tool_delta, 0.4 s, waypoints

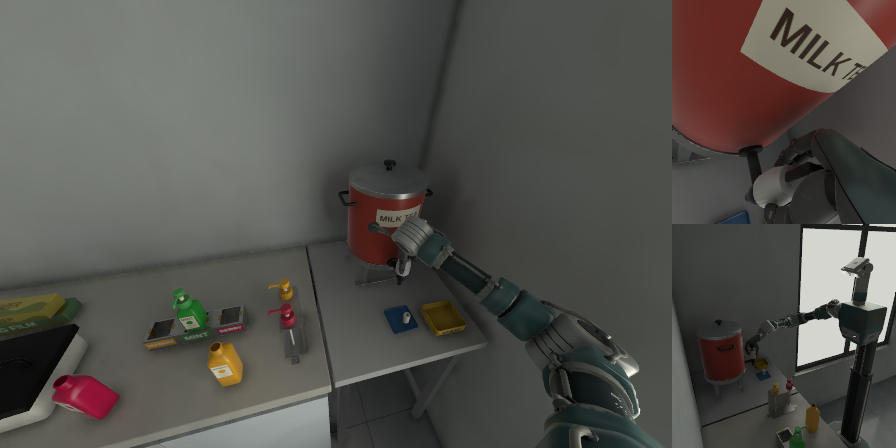R 215 526 511, 0 100 0, 50 0 86, 35, tips 15 19 124, 24 70 126, 6 68 125, -10 40 65, -21 39 59. Base. Camera 724, 0 58 81, 100 0 0

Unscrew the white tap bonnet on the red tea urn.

R500499500500500403484t501521495i499485496m500490496r500500496l501501496 B500500500
